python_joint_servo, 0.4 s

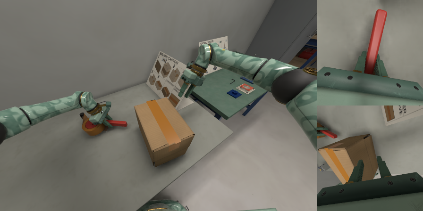R joints 98 29 -91 62 -97 104 -22, 572 -157 213, -20 38 -90, 32 -85 -43, 36. L joints 80 44 -96 70 -94 75 -102, 539 263 29, -7 -36 -93, -99 16 1, 22. Torso joints 313. Base. Head -3 46. Camera 157 -4 570, 69 -4 -72, -5 -100 0
right.servo_j([1.702, 0.513, -1.594, 1.091, -1.694, 1.822, -0.387])
right.gripper.move(0.036)
left.servo_j([1.399, 0.764, -1.680, 1.217, -1.643, 1.302, -1.772])
left.gripper.move(0.022)
torso.move(0.313)
base.move(0.000, 0.000, 0.000)
head.move(-0.054, 0.800)

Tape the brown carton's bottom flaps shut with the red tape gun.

left.servo_j([1.383, 0.756, -1.683, 1.210, -1.658, 1.274, -1.757])
left.gripper.move(0.046)
